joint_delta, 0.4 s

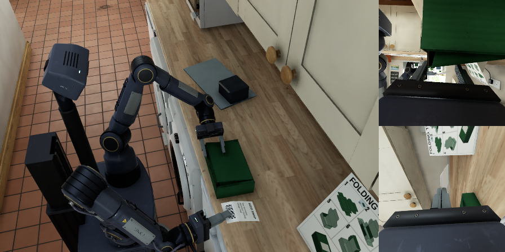R joints 34 -8 -10 140 -72 -62 115, 408 -308 184, 97 26 0, 0 0 -100, 0. L joints -19 31 -27 103 63 73 49, 455 34 102, -1 -91 -42, 100 -3 3, 67. Torso joints 472. Base. Camera 221 -878 1164, 11 71 -69, 98 -19 -5

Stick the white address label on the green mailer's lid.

R500497501499499502503499 L498534482491494539566486 T499 B500500500
